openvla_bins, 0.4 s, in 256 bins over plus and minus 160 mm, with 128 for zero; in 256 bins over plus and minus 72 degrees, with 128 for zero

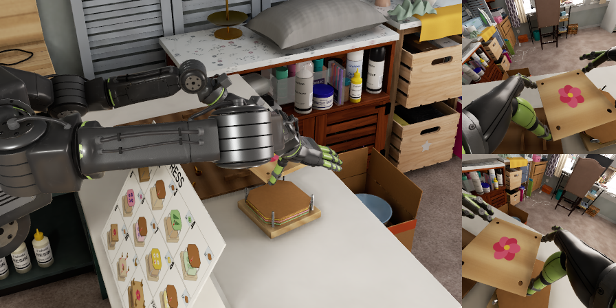R 142 39 1360, -14 64 75, 87 -27 40, 96, tips 8 -12 122, 18 106 124, 4 153 102, -18 147 95, -39 125 83. L 57 -30 1464, 28 95 17, -80 33 -50, 96, tips 9 11 123, 17 -106 124, 4 -131 114, -17 -144 98, -32 -103 103. Base. Camera 870, -4 -84 -54

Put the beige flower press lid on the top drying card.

128 128 128 128 128 128 255 128 128 128 128 128 128 128 128 128 128 128 128 128 128 128 128 128 129 128 128 128 255 128 128 128 128 128 128 128 128 128 128 128 128 128 128 128 109 90 125
